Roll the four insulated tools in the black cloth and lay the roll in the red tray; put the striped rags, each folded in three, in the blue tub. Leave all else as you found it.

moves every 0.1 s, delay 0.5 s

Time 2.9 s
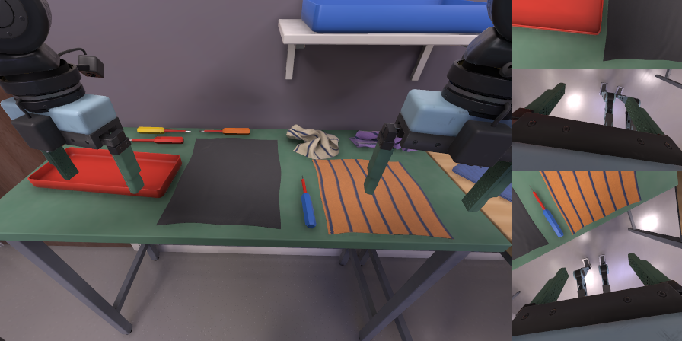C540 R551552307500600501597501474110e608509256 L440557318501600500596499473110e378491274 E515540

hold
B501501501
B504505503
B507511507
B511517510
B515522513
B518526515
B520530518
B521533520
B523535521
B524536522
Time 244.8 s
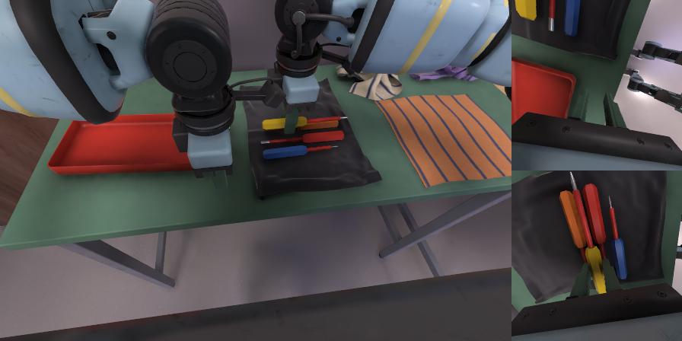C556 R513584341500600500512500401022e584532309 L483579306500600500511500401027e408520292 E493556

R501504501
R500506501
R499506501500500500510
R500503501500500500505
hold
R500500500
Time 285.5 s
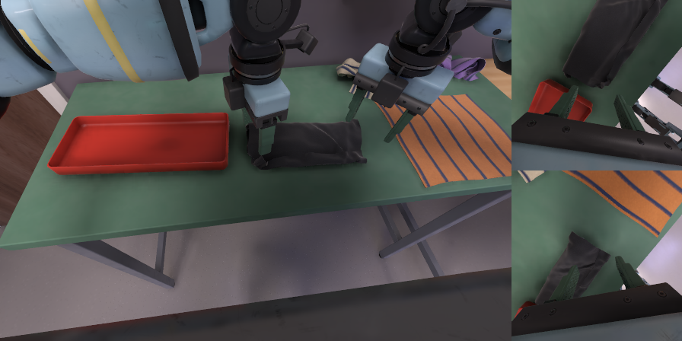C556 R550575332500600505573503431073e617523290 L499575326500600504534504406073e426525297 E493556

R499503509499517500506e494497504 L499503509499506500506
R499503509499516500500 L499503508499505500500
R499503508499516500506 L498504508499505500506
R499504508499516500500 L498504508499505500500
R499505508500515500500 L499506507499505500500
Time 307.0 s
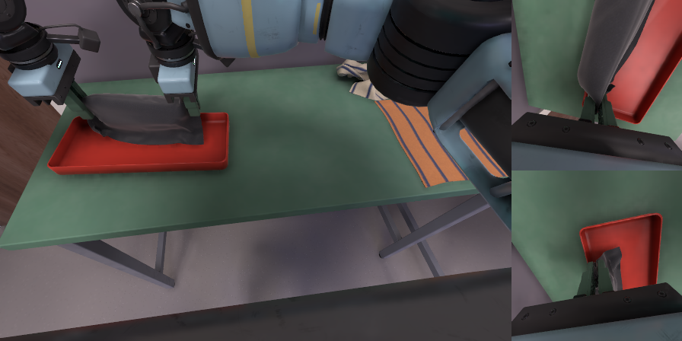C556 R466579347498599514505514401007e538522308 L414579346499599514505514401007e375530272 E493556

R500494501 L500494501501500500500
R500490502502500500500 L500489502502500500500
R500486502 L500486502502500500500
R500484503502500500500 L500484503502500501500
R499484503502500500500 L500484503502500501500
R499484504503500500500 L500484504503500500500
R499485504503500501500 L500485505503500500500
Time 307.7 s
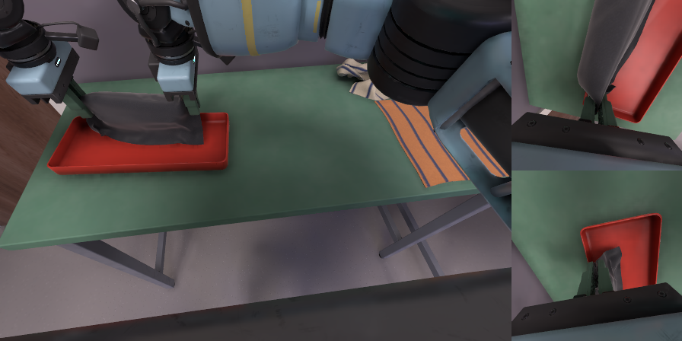C556 R466578348498599514505514401007e538522308 L414578346499599514505514401007e375530272 E493556

R499487507504500501500 L499487507504500500500
R499490511505500501500 L499490511504500500500
R498494514505500500500 L498494514505500501500e504494503
R498498516505500500500 L499498516505500501500
R498499516505500501500 L499499516505500501500
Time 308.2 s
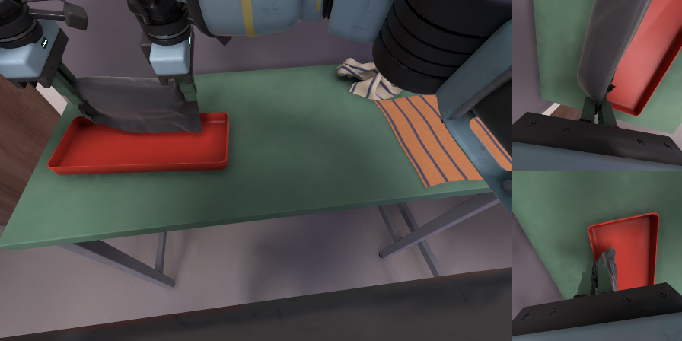C556 R466570349498598518505518402007e537518307 L414570348498598519505519402007e376527272 E493556

R499500516505500501500 L499500516505500500500
R499500516505500501500 L499499516506500500500
R498500516506500501500 L499500516506500500500
R498499516506500501500 L498500515505500501500
R498500516505500501500 L498501515505500501500
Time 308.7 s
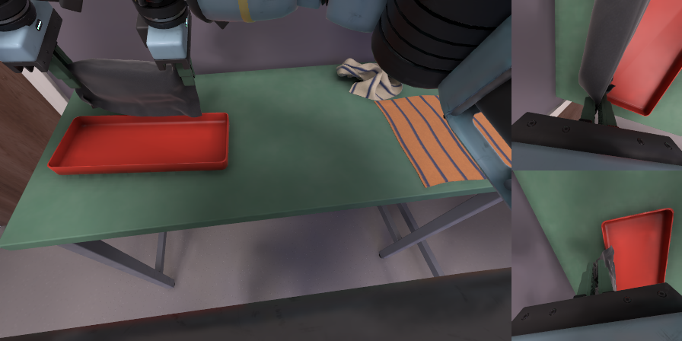C556 R466565355498596526505526404007e535516306 L413565354497596526505526404007e377525274 E493556

R499503515504500501500 L499504514505500501500
R499508512504500501500 L499508512
R499512507502500500500 L499512508
R500514503 L500514503
R500515501499500500500 L500516500
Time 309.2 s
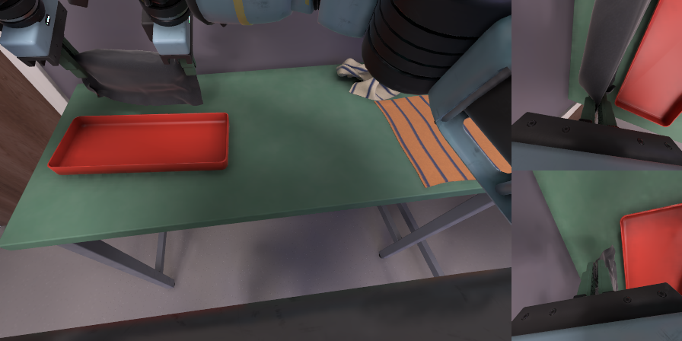C556 R465565364496593535505536407007e533517305 L413565363496594535505535406007e380526276 E493556

R500516500 L500516500
R500516499499500500500 L500515499499500500500
R500515497498500500500 L501515497497500500500
R501512492496500500500 L501512493496500499500e499501499
R501509488495500499500 L501509488496500499500
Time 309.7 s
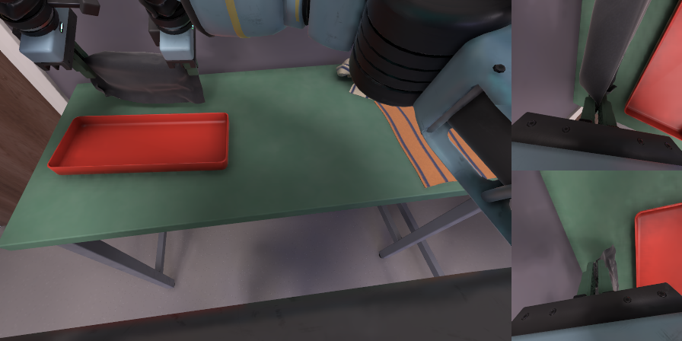C556 R465570369496592539504540408007e531521305 L412570368495592539505539408007e381529278 E493556

R501505485495500499500 L502504485496500499500
R501503484495500499500 L501503484495501499500
R502503484495500500500e504496501 L501503484494501499500e497501498
R502503484494500500500 L502503484494500499500e497498497
R502503485494500499500 L502503484494500499500
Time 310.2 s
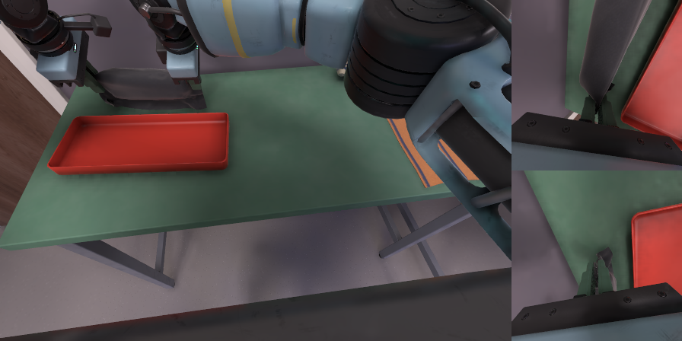C556 R465578368496593536505536407007e532525306 L412578366496593535505535407007e381532278 E493556

R501504484495500499500 L502503484494500499500
R501503484495500499500 L501502485495500499500
R502503484494500500500 L502503484495500499500
R502504483494500499500 L503505483494500499500
R502504484494500499504 L502504485494500499500
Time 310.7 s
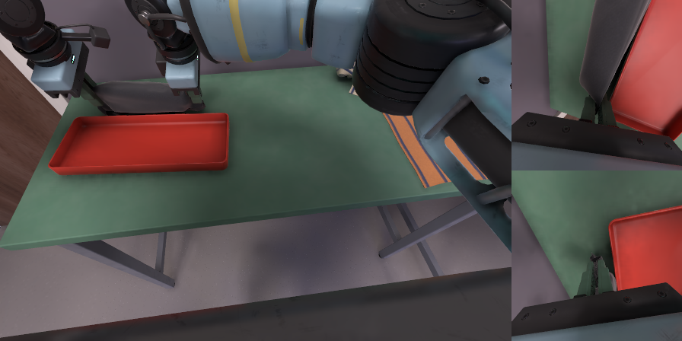C556 R465581360497596527505527404007e534525307 L413581358497596527505527404007e379532276 E493556

R501503485495500499500 L501504485494500499500
R501503486495500500500 L502503486495500499500
R501502489496500500500 L501502489496500500500
R501502493497500500500 L501501493498500500504
R500501496 L501501496
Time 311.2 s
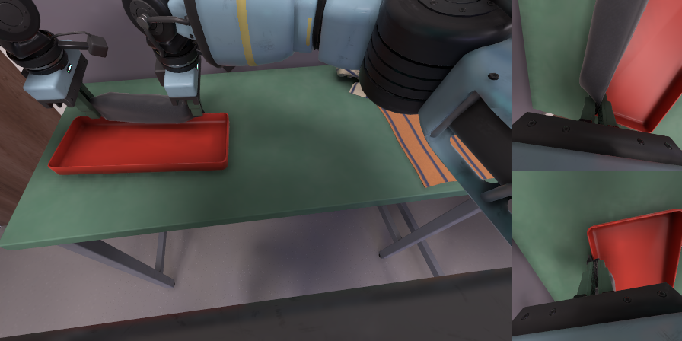C556 R466583351498599517505517402007e536525308 L414583350498599517505517402007e376532274 E493556

hold
hold
hold
hold
hold
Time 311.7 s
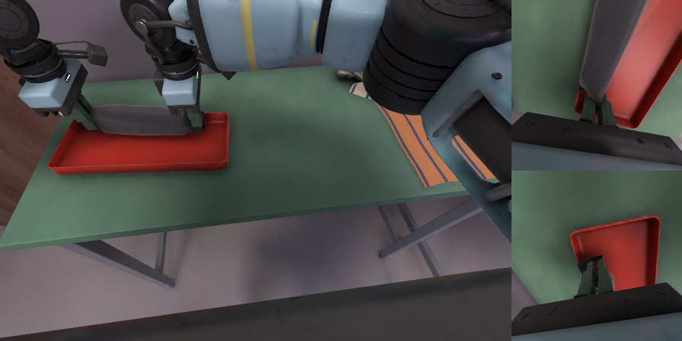C556 R467584345499600509505509401007e538526308 L414584343499600509506509401006e375533272 E493556

R500500499 L500500499499500500500
R500501497499500500500 L501501497
R501503495 L501502495499500499500
R501504493499500500500 L501504494499500499500
R501504493498500500500 L501504493498500499500
R501504493 L501504492498500500500
R501504493498500500500 L501504492498500500500
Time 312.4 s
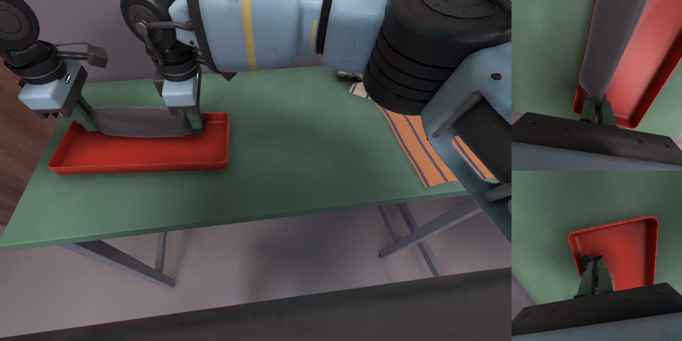C556 R467584344499600509506509401007e538526308 L414585343499600509506509401006e375533272 E493556

R501504492498500499500 L501504493
R500505492498500499500 L501504493498500499500
R500505492498500500500 L501505493498500499500
R501506493497500500500 L501506493497500500500
R501506495497500500500 L501506494497500500500
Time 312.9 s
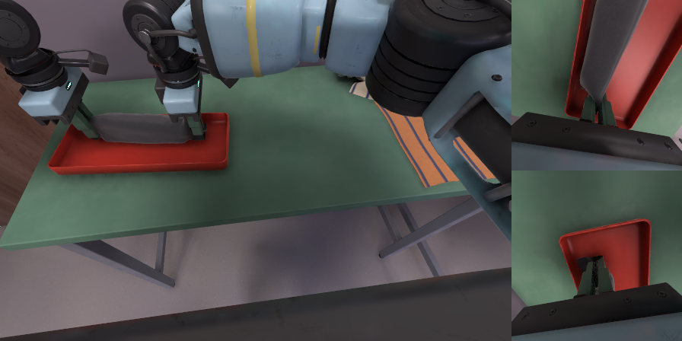C556 R467587341499600506506506400007e539527309 L415587339499600506506506400006e374534271 E493556

R500505496 L501506496
R500503497499500500500 L501505497498500499500e500498500
hold
hold
hold
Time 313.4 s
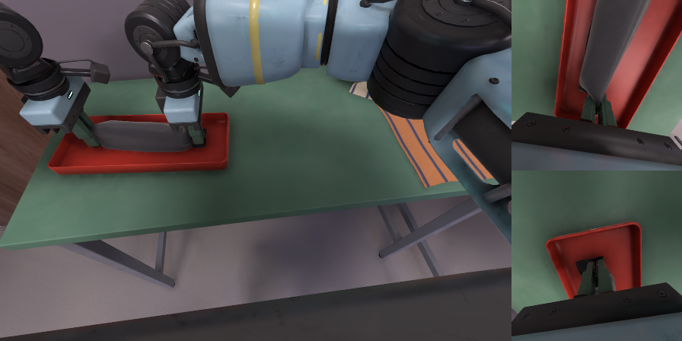C556 R467589337500600502506502400007e540528309 L415589336500600502506502400006e373535270 E493556

R500501500500500500510 L500503499500500501510
R500501500500500500507 L500503499500500501507
hold
L500499501
hold
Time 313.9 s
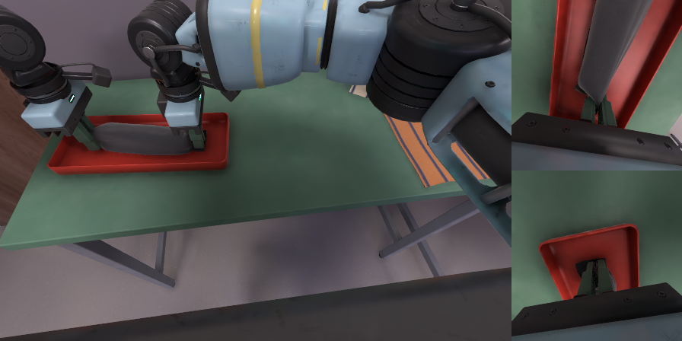C556 R468590336500600500506500400007e540529309 L415590334501600500506500400007e373535270 E493556

hold
R500500500500500500508 L500500500500500500508
hold
hold
hold
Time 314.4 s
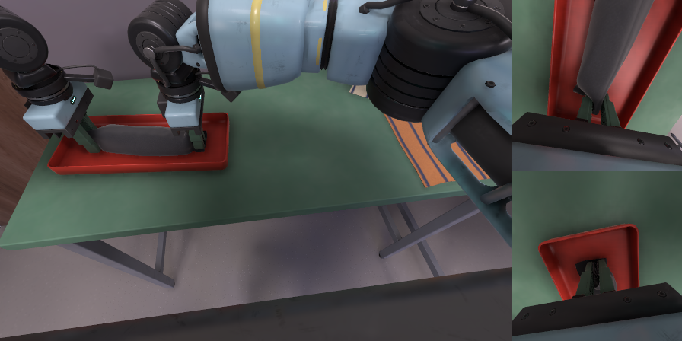C556 R468590336500600500506500400014e540529309 L415591334500600500506500400014e373535270 E493556

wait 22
R500500500500500500508 L500500500500500500508
hold
hold
hold
hold
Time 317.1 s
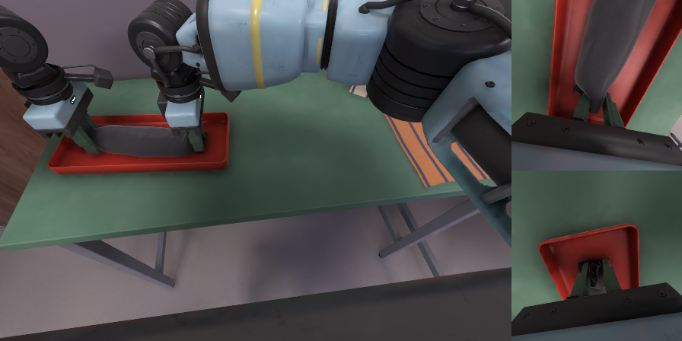C556 R468591336500600500505500400022e540529309 L415591334500600500506500400022e373535270 E493556

R500497500 L499497500
R501493500 L498493500
R503487500 L497487500
R505484500 L497483499
R507482500 L497481499
R507481500 L497481499500501499500
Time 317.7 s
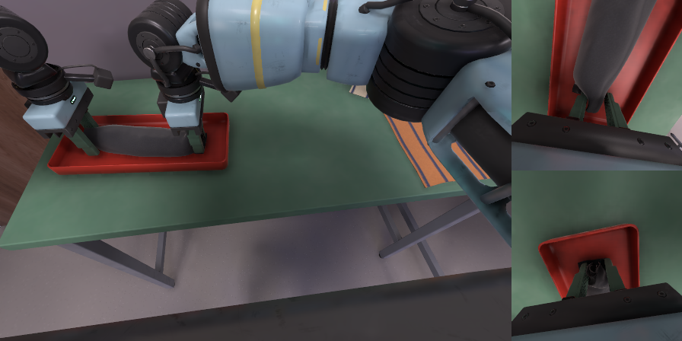C556 R468590336500600500505500400030e540529309 L415590334500600500506500400030e373535270 E493556

R506480500 L496480499
R506480500 L496481499500500500500
R507481499 L497481499
R507483499e505487499 L497482500
R505486500 L497486500
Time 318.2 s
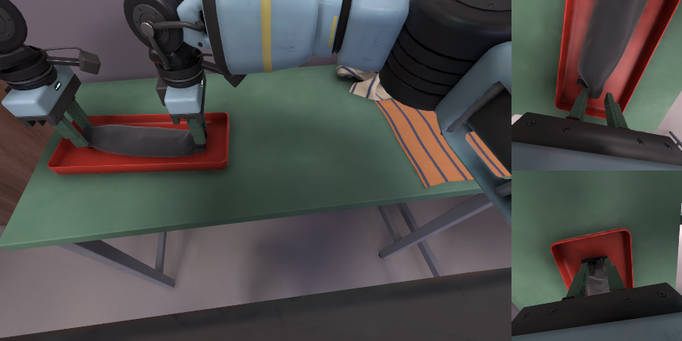C556 R470583336500600500506500400030e543525310 L414582334500600500506500400030e372532269 E493556

R503491500 L498491500
R501496500
hold
hold
R505500496 L506500496
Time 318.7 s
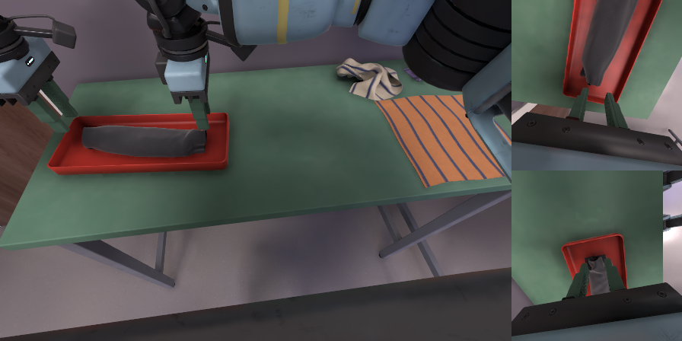C556 R473572335500600500506500400030e546519309 L412572334500600500506500400030e372529268 E493556

R511500492 L513499491500499500500
R519499486500499500500 L522499484e498496498
R525499480499498500500 L529499478500499500497e499496499
R529499477499498500500 L533499475500498500500e501496499
R530500477500498499497 L535499475500498500500
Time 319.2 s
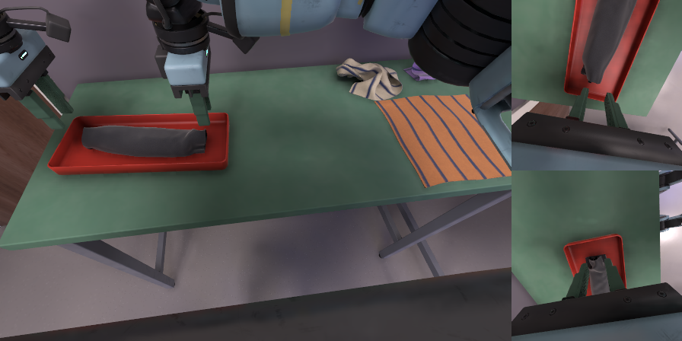C556 R474571335500600500506500400030e547518309 L412571333500600500506500400030e372528268 E493556

R531499477 L536498475500498500500
R530498477499499500500 L536498475
R530499477499498500500 L535500474500499500500
R530500477 L535499475500498500500
R530499476499498500500 L535499475500498499497
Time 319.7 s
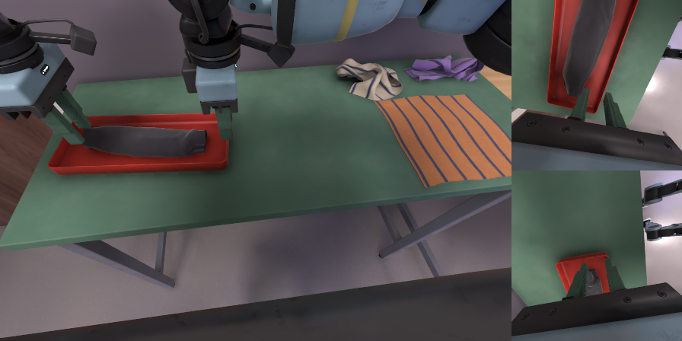C556 R486570326500600500508500400030e560516310 L426570322500600500508500400027e372526268 E493556

R530499477499498500497e530496491 L535499475e514492513
R529499478 L534499475499499500500e515490513
R527499479500499499500 L532499476500498500500
R521500483 L525499481
R514499489499499500500 L517499488
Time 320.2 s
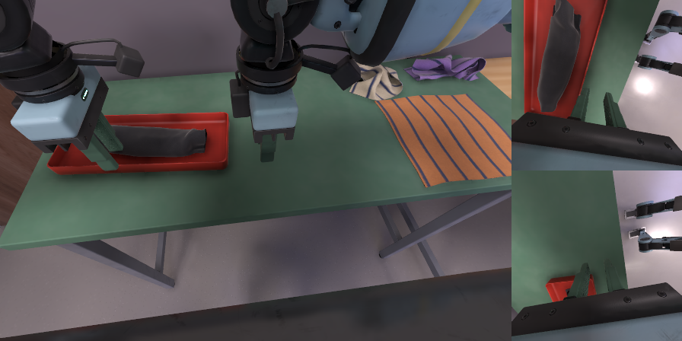C556 R502570313500600501511501401027e578515308 L445570308500600501511501401027e376524272 E493556

R507499495 L508500495
hold
hold
hold
R500501500
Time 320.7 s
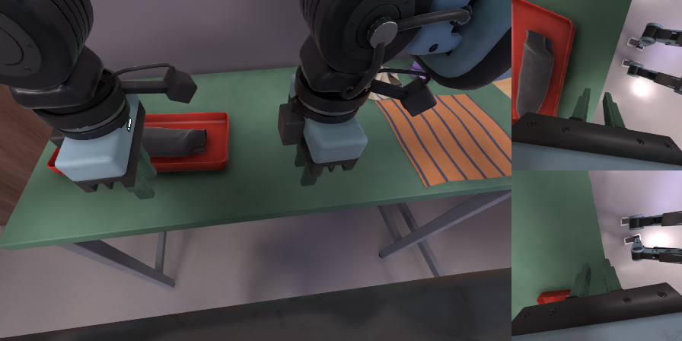C556 R516569302500600500513500401024e592514303 L460569296500600501514501401024e384520279 E493556

L500501500
Re499497500 Le500498499
Re499495500 Le500496499
Re499494500 Le500495499
Re499495500 Le500495499
R500502500e499494500 L500501500e500494499
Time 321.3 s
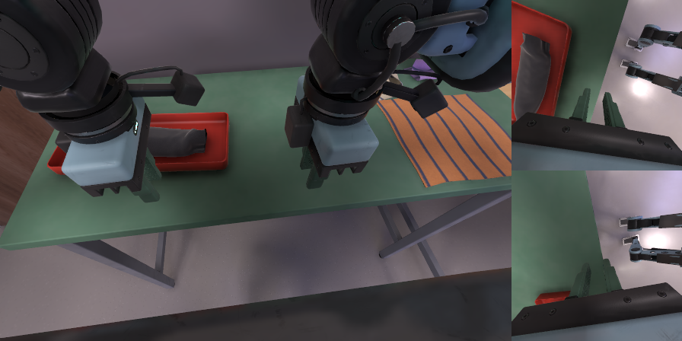C556 R517569301500600500514500401024e594514302 L461569295500600500514500401024e386520280 E493556

Re499493500 Le500493499
Re499491500 L500501500e500492499
Re499491500 Le500491499
Re499490500 Le500489499
Re499490499 Le500490498
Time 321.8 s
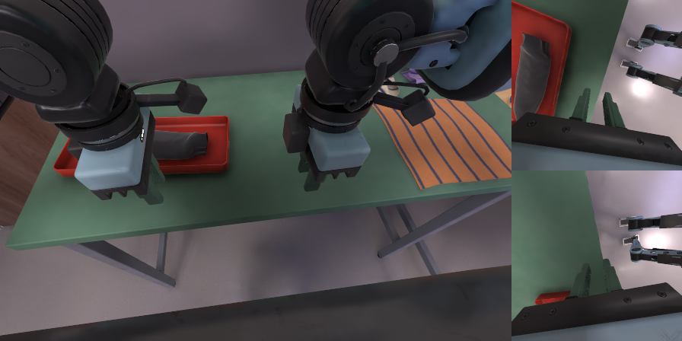C556 R517573302500600500514500401024e594516303 L461573296500600500513500401024e386522281 E493556

Re499490499 L500501500e501490498
R500501499e498489499 L500501500e501489498
Re498488499 Le501488497
Re498489498 Le502489497
Re498486497 L499501500e502486496
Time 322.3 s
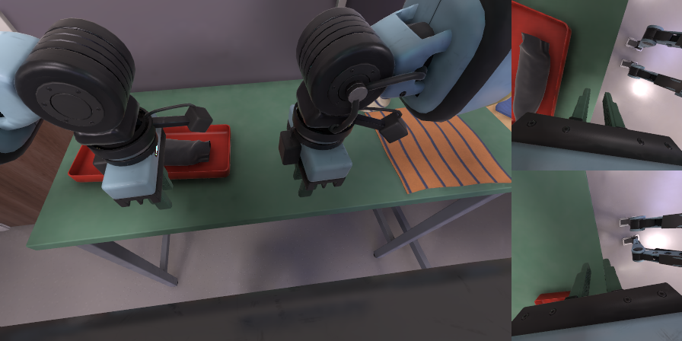C556 R517583305500600500514500401024e593521306 L461583299500600500513500401024e386527283 E493556

Re497486497 Le503486496
Re497487496 Le503487496
Re497487496 Le504487496
Re497487495 Le504487495
Re496487494 Le505487494
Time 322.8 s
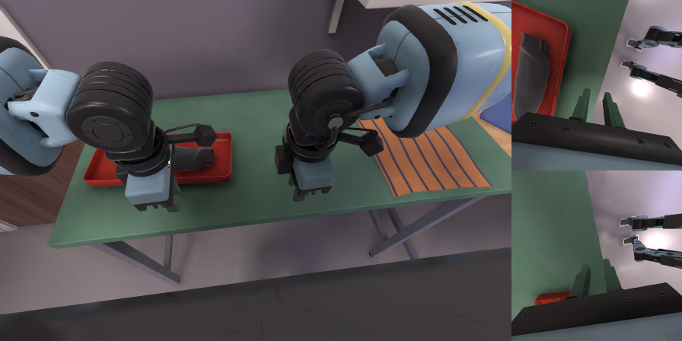C556 R516595309500600500514500401024e592526309 L461595303500600500513500401024e386533285 E493556

R500499500e496485492 Le506484493
Re495484491 Le507483492
Re494484490 Le508483491
R500500499e495487490 L499500499e508486492
Re496490491 L499499500e506489493
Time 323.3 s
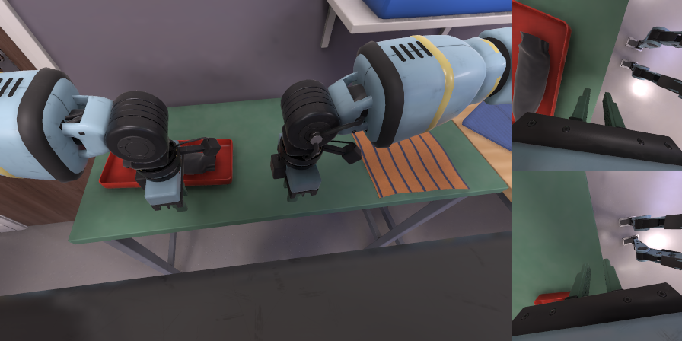C556 R515608315500600500514500401024e589532313 L460608309500600500514500401024e387538289 E493556

R500500500e497493493 Le505493494
Re498493494 Le505493495
R500498501 L500498500
Re499496497 Le502497497
hold
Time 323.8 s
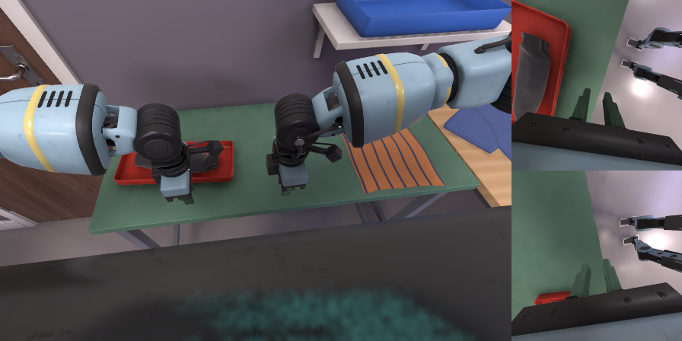C556 R514621326500600500514500401024e585537319 L459621320500600500514500401024e389543296 E493556

hold
hold
hold
hold
hold
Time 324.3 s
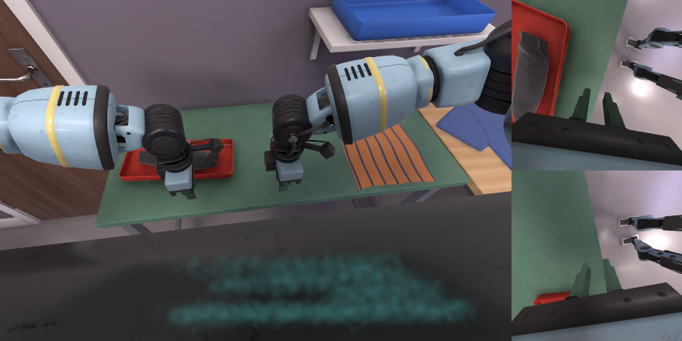C556 R514626331500600499514499401024e583539322 L458626325500600499514499401024e390544299 E493556

E488496
E462487
E428476
E399466
E384461
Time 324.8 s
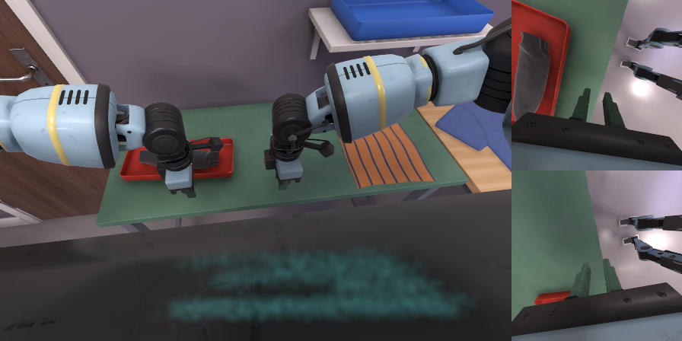C556 R513626332500600500514500401024e583538322 L458626326501600500514500401024e390544299 E493556

E389463
E414471
E449483
hold
hold
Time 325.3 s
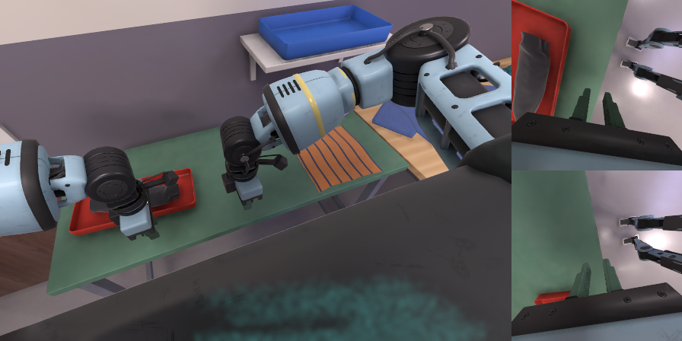C550 R484627331500600500543500410024e553540343 L433627308501600500543500410024e377546262 E475550

hold
hold
hold
hold
E504497
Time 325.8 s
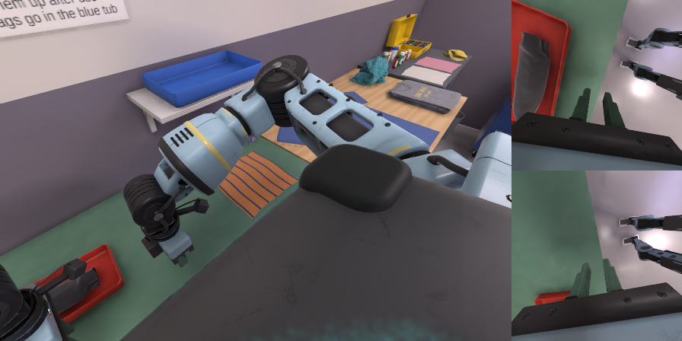C543 R451629319500600500573500431024e511542354 L411629279500600500572500431024e375547216 E454543

E523484
E554462
E588439
E614421
E626414
E619418
E596434
E561458
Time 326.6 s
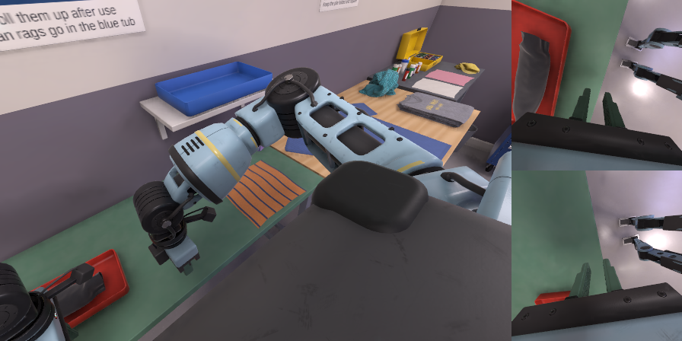C540 R458630321500600500567500426024e521543352 L415630285500600500567500426024e374548225 E459540

hold
hold
hold
hold
hold
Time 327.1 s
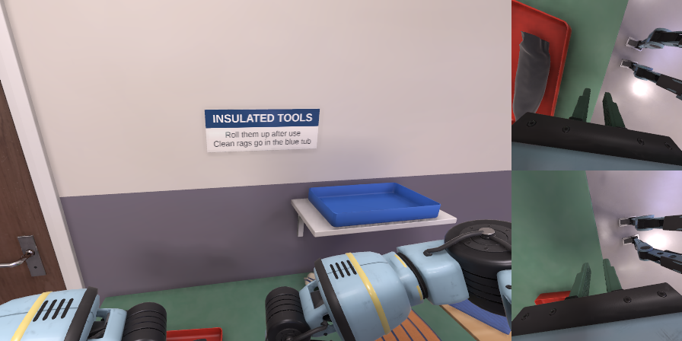C516 R515638324500600500513500401024e584550313 L459638318501600500512500401024e391556292 E494516

hold
E500501
E500516
E500543
E500572
E500586
E500578
E500551
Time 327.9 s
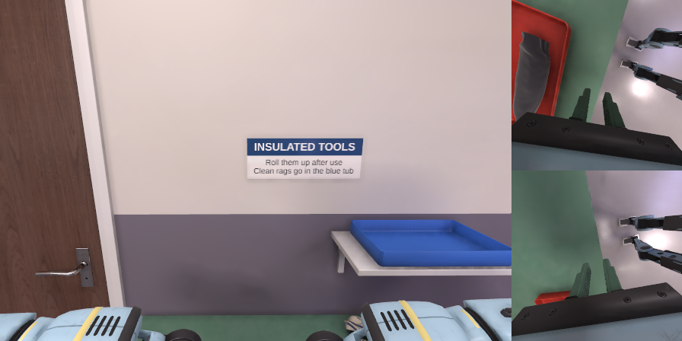C511 R525639321500600500502500400024e592552303 L469639321501600500502500400024e398558303 E500512

hold
hold
hold
hold
hold
